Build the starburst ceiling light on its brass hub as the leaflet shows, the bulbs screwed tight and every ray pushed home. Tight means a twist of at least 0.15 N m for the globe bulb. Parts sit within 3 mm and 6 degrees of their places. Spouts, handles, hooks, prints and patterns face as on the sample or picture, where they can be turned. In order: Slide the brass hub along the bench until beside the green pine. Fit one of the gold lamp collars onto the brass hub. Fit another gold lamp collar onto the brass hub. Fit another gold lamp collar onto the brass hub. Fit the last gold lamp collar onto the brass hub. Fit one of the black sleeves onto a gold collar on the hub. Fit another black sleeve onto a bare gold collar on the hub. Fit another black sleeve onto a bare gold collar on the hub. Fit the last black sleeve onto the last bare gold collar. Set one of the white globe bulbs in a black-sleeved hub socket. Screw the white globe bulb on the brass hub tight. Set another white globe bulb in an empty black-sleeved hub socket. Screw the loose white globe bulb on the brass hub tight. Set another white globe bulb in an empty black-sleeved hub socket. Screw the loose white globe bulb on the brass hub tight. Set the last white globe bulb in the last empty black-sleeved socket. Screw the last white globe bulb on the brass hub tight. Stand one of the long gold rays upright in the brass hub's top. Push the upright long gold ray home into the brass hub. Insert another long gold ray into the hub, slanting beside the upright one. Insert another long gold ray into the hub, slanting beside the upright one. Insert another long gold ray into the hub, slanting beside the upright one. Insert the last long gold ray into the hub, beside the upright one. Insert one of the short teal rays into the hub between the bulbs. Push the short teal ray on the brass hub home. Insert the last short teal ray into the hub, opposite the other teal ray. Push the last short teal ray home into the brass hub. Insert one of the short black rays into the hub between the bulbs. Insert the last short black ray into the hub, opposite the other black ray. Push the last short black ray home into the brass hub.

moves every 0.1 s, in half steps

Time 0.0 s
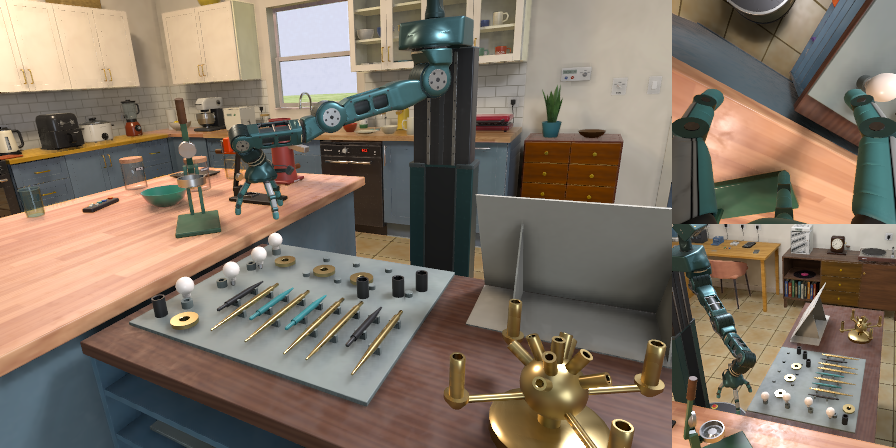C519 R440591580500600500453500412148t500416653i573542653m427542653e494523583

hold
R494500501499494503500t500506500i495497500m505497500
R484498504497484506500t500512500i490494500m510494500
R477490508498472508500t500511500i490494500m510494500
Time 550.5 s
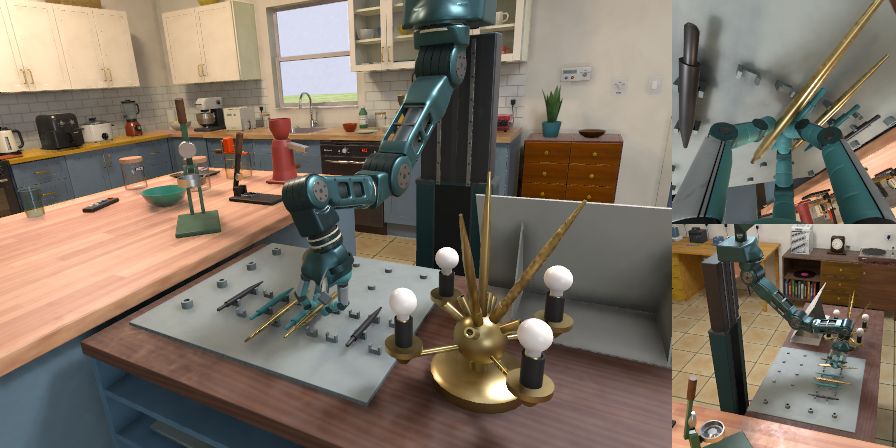C519 R487603444475591534419461545005t500480652i506503650m495503649e527548484

R501468477490498501500i470480471m529480472
R503476451475496500500t500534477i471480471m529480472
R505488431461492498500i471479471m529480472
R512482435456488493500i471479471m529480472
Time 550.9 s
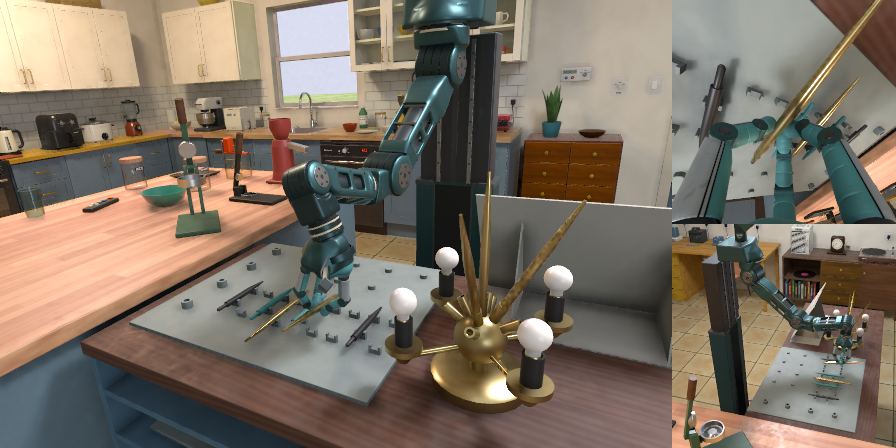C519 R487598434475595517418469548005t500480652i506503650m495503649e527548484

R518464452453484490500t500535477i471479471m528479472
R527446479454480488500i471479471m528479472
R535438499455476490500i471479471m528479472
R541444503455476492500i472479471m528479472
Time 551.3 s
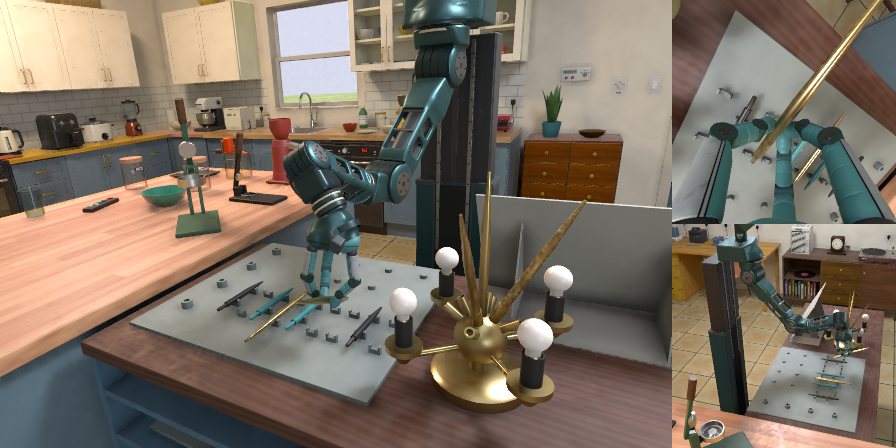C519 R493588427482597482410491543005t500481652i506503650m495503649e528555491

R542456495454480494500i472479472m528479473
R541466483451486493500t500535476i472479472m527479473
R538470475451490491500i472478472m527479473
R536470474451490491500i472478472m527479473
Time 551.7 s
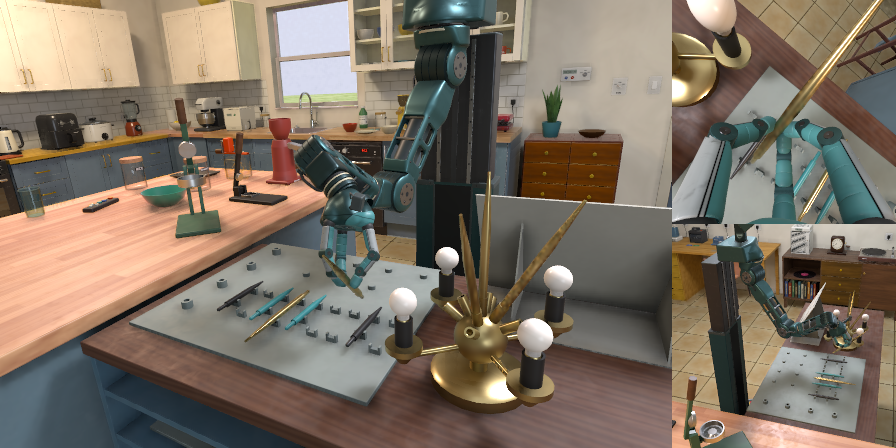C519 R502580423491585448406509532005t500481652i506503650m495503649e532563501

R537466477451490491500i472478473m527479474
R537462486451488491500i473478473m527479474
R539460491451484491500i473478473m527479474
R542460493449482493500i473478473m526479474
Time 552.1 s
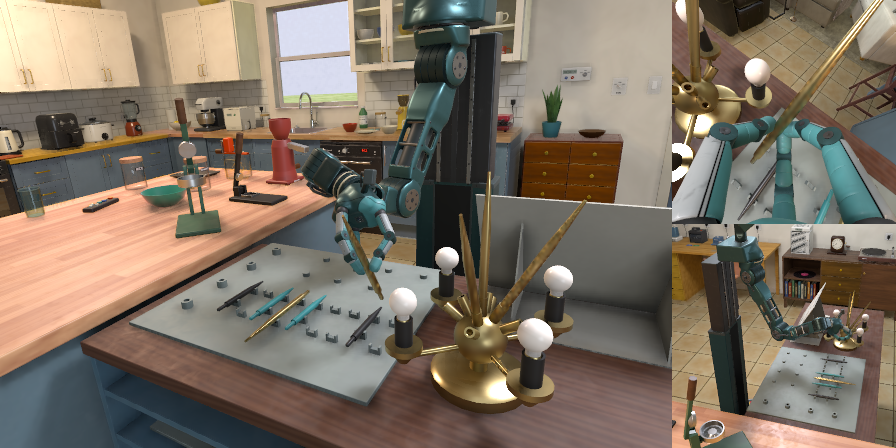C519 R510571418501561421404524517005t500481652i506503650m495503649e536568508

R544460492449482493500t500536475i473478473m526479474
R545458490451484493500i473478473m526478474
R547456489451486491500i473478473m526478475
R551456490451486491500i474478473m526478475
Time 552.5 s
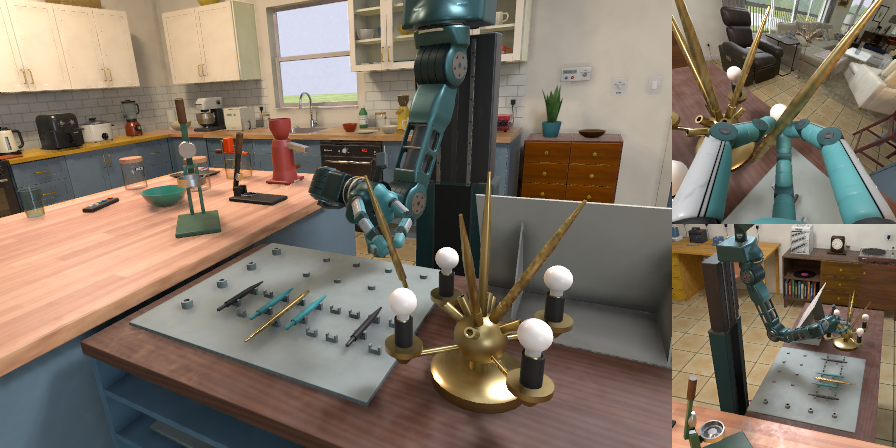C519 R520561416514528405405532496005t500481652i506503650m495503649e541572513

R552458491451486491500i474478473m525478475
R552470491453486492500i474478474m525478475
R549488490458488495500i474478474m525478475
R541512489473492496500i474477474m525478476
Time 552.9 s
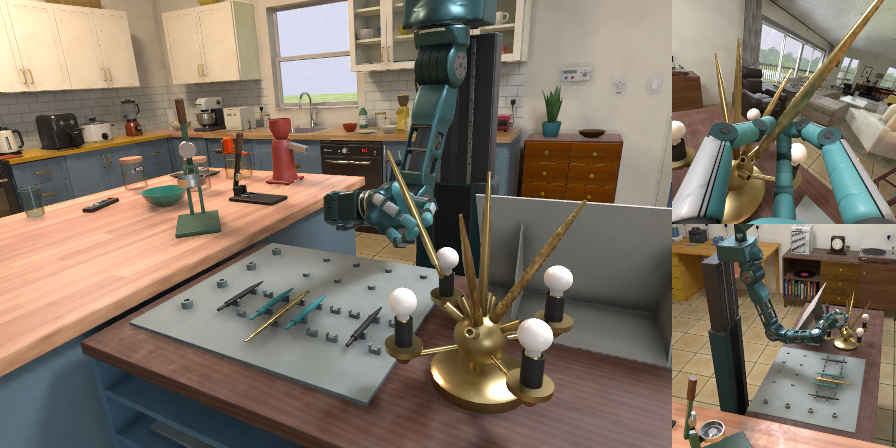C519 R531554414524495403408532476005t500481652i506503650m495503650e545573513

R528528489489496497500i474477474m525478475
R515522493t500536474i475477474m524478475
Ri475477474m524478476
R500502500i475477474m524478476
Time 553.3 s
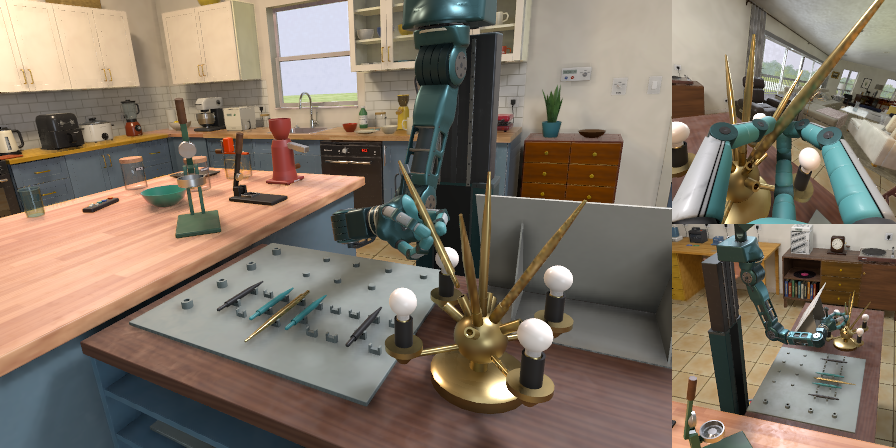C519 R535558412525490404409532473005t500481652i506503650m495503650e547574513

Ri475477474m524478476
Ri475477475m524478476
R501504497i476477475m523478477
R503508497i476477475m523478477
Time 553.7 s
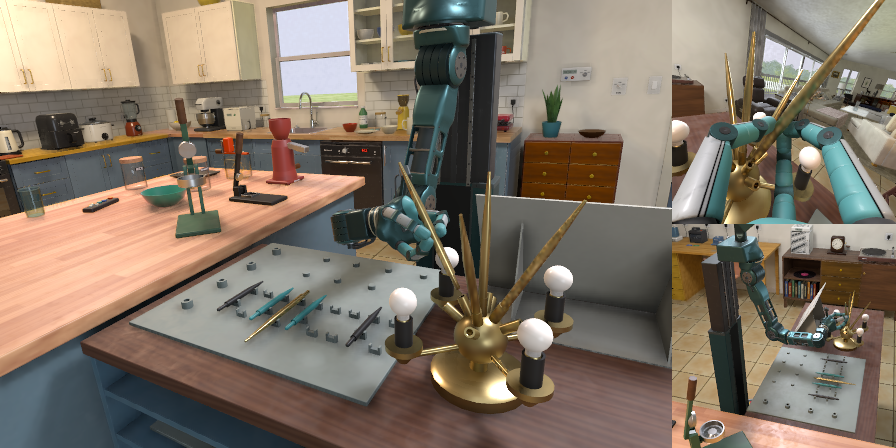C519 R535558412525490404409532473005t500481652i506503650m495503650e547573513

R503510497498500501500i476477475m523478477
R504512499i476477475m523477477
R506512498i476477476m523477478
R505510496i476477476m522477478
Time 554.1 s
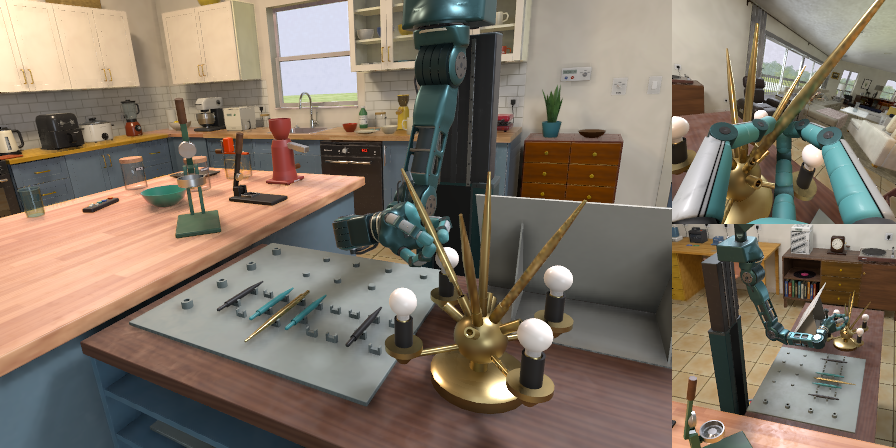C519 R536561412525489404409531472005t500481652i506503650m494503650e547574513

R503508497i477477476m522477478
R503508497i477477476m522477478
R504508499t500537473i477477476m522477478
R505510496i477476476m522477478
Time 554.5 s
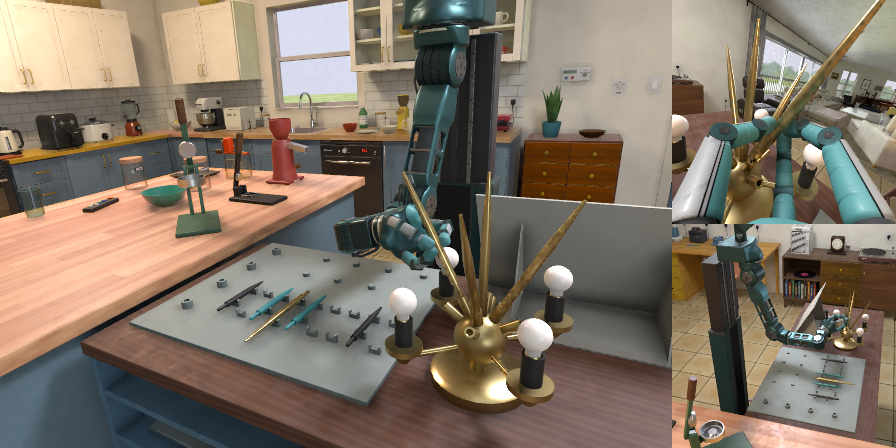C519 R537562411525489404409531472005t500481652i506503650m494503650e547573513

Ri477476476m522477478
R503506497503500501500i477476476m521477478
Ri478476477m521477479
Ri478476477m521477479
R503506497502500499500i478476477m521477479
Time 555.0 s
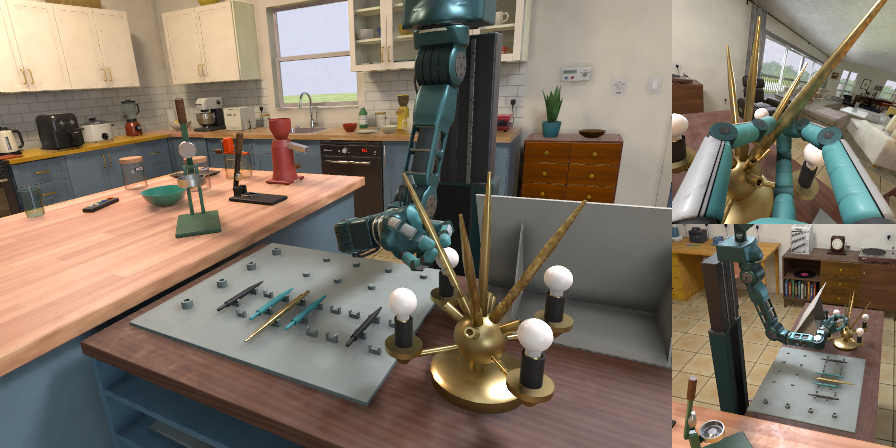C519 R537562411525489404409531473005t500481652i506503650m494503650e548574513

R505510496i478476477m520477479
R508516493i478476477m520477479
R510520492t500537472i478476477m520477479
R512524492i479476478m520477480
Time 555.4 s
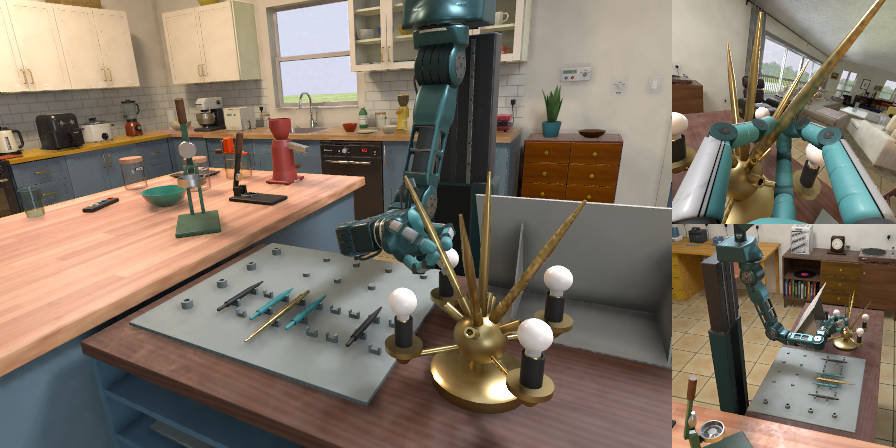C519 R537564411525489404409531473005t500481652i506503650m495503650e548573513

R512526492i479476477m519477480
R512526492i479476477m519477480
R510522492i479476478m519477481
R510520492504500501500i479475478m519477481
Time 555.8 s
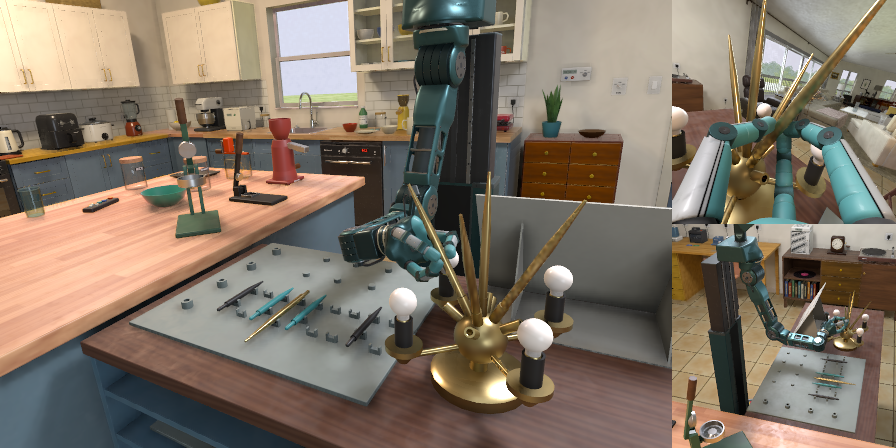C519 R539567410525489404409531473005t500481651i506503650m495503650e548574512

R508516493i479475478m519476480
Ri480475478m518476481
Ri480475478m518476481
Ri480475478m518476481
Rt500530481i481483484m517484486
R503508497502500499500t500511495i494493496m505493496
R500502500500500500500t500499500i501500500m499500500
